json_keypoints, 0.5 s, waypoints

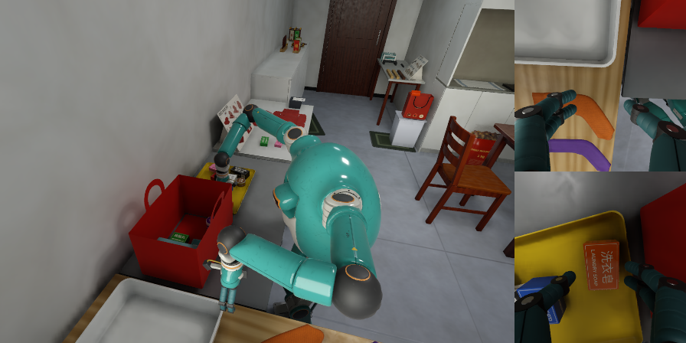R 383 -316 66, 0 0 -100, 56 83 0, 70, tips 0 -44 146, 12 43 147, -12 42 147. L 385 322 231, 0 0 -100, -40 -92 0, 68, tips 0 43 146, 12 -42 147, -12 -42 147. Base. Camera 410 779 986, -15 -81 -57, -99 16 3
{"right": {"points": [382.6, -316.2, 186.0, 357.6, -353.4, 66.0, 408.2, -279.4, 66.0], "thumb": [0.0, -44.2, 145.7], "index": [11.5, 42.7, 146.7], "middle": [-11.5, 42.4, 146.5]}, "left": {"points": [384.5, 322.3, 351.1, 367.5, 281.7, 231.2, 402.5, 362.1, 231.0], "thumb": [0.0, 42.9, 145.6], "index": [11.5, -42.0, 146.6], "middle": [-11.5, -41.9, 146.5]}, "base": [0.0, 0.0, 0.000]}

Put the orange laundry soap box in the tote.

{"right": {"points": [382.0, -313.6, 156.5, 357.2, -351.0, 36.6, 407.2, -276.6, 36.5], "thumb": [0.0, -44.4, 145.7], "index": [11.5, 42.5, 146.7], "middle": [-11.5, 42.6, 146.5]}, "left": {"points": [384.4, 322.3, 351.1, 367.3, 281.5, 231.1, 402.5, 362.3, 231.0], "thumb": [0.0, 43.4, 145.2], "index": [11.5, -41.9, 146.6]}, "base": [-0.1, -0.1, 0.000]}
